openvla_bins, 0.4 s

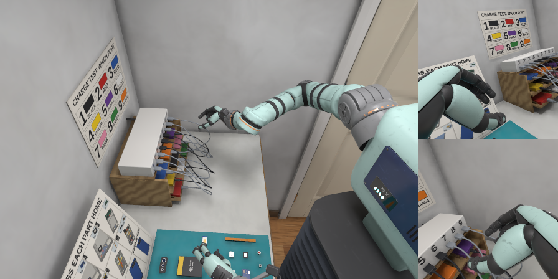R -29 -64 927, -84 39 36, -3 -71 70, 26, tips 13 13 105, 12 66 105, 5 37 62. L 3 282 660, -17 -1 99, 84 52 15, 26, tips 13 -20 104, 18 -58 105, 4 -58 105. Base. Camera 875, 0 -70 -71

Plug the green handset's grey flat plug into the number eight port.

148 140 115 126 119 122 142 128 117 128 128 139 128 128 128 128 128 128 128 128 128 128 83 128 128 128 128 128 128 128 128 128 128 128 128
